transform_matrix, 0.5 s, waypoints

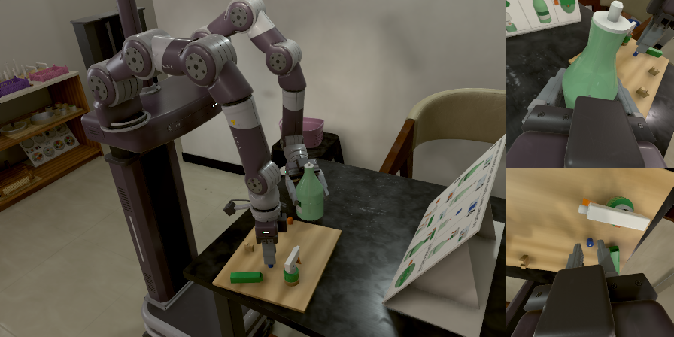R 463 -173 799, -1 0 -100, 49 -87 -1, 28. L 453 73 815, 63 -68 -37, -73 -68 1, 82. Base. Camera 909 -806 1488, -52 70 -49, 83 55 -10
right matrix: 0.870 0.492 -0.008 0.463 0.492 -0.870 0.003 -0.173 -0.005 -0.007 -1.000 0.799; gripper: 0.028
left matrix: 0.260 -0.732 0.629 0.453 -0.264 -0.681 -0.683 0.073 0.929 0.012 -0.370 0.815; gripper: 0.082
base: 0.000 0.000 0.000

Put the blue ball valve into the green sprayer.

right matrix: 0.870 0.493 -0.006 0.464 0.493 -0.870 0.003 -0.173 -0.004 -0.005 -1.000 0.778
left matrix: 0.266 -0.731 0.628 0.453 -0.260 -0.682 -0.684 0.073 0.928 0.018 -0.372 0.814; gripper: 0.072
